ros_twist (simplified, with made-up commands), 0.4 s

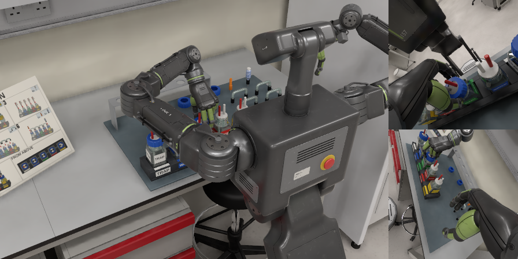R 310 -300 284, 1 0 -100, 69 72 1, 52, tips 15 13 125, 24 80 125, 6 80 126, -10 40 65, -21 39 59. L 398 59 145, 0 0 -100, 100 2 0, 46, tips 15 -15 124, 24 -76 125, 6 -77 125, -10 -43 56, -22 -41 51. Base. Camera -669 663 1038, 70 -38 -60, -49 -87 -2

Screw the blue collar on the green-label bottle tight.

right_twist: {linear: {x: -0.001, y: -0.001, z: 0.000}, angular: {x: 0.00, y: 0.00, z: 0.00}}
right_gripper: {position: 0.052}
right_thumb: {thumb_x: 0.000, thumb_y: 0.000, thumb_z: 0.000}
right_index: {index_x: 0.000, index_y: 0.000, index_z: 0.000}
right_middle: {middle_x: 0.000, middle_y: 0.000, middle_z: 0.000}
right_ring: {ring_x: 0.000, ring_y: 0.000, ring_z: 0.000}
right_little: {little_x: 0.000, little_y: 0.000, little_z: 0.000}
left_twist: {linear: {x: -0.001, y: 0.003, z: 0.002}, angular: {x: 0.00, y: 0.01, z: -1.42}}
left_gripper: {position: 0.031}
left_thumb: {thumb_x: 0.000, thumb_y: 0.000, thumb_z: 0.000}
left_index: {index_x: 0.000, index_y: 0.000, index_z: 0.000}
left_middle: {middle_x: 0.000, middle_y: 0.000, middle_z: 0.000}
left_ring: {ring_x: 0.000, ring_y: 0.000, ring_z: 0.000}
left_little: {little_x: 0.000, little_y: 0.000, little_z: 0.000}
cmd_vel: {linear: {x: 0.000, y: 0.000}, angular: {z: 0.000}}
